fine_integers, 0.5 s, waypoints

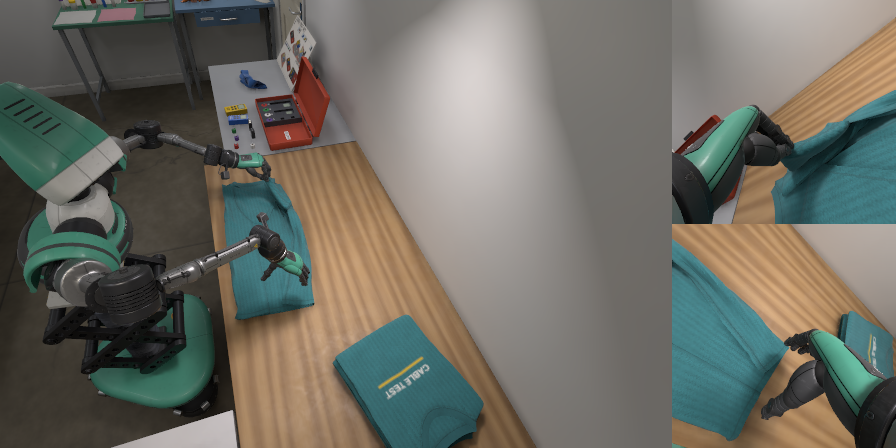R 562 -250 141, -32 0 -95, 95 1 -32, 96, tips 15 -12 123, 21 106 124, 4 106 125, -13 107 122, -28 104 102. L 595 220 136, 39 2 -92, -92 -1 -39, 0, tips 13 -44 124, 21 -48 125, 5 -49 127, -13 -47 122, -28 -49 109. Base. Camera 488 -900 1100, 23 63 -74, 95 -30 4
56156,-24983,14139,-20365,-20494,3320,9600,1515,-1211,12297,2139,10638,12398,402,10642,12527,-1289,10714,12193,-2817,10436,10223,59471,22034,13607,-20011,19807,-3866,0,1329,-4409,12407,2120,-4755,12475,522,-4900,12660,-1263,-4662,12150,-2776,-4880,10944,0,0,0

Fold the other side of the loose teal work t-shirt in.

56156,-24991,14140,-20520,-20463,3312,9600,1531,-1243,12288,2133,10627,12402,402,10650,12527,-1286,10709,12197,-2772,10383,10322,55230,22060,10168,-19688,19604,-4302,0,2037,-8017,10346,1857,-2724,11456,491,-3578,11923,-1262,-4655,12150,-2771,-4875,10944,26,-20,4
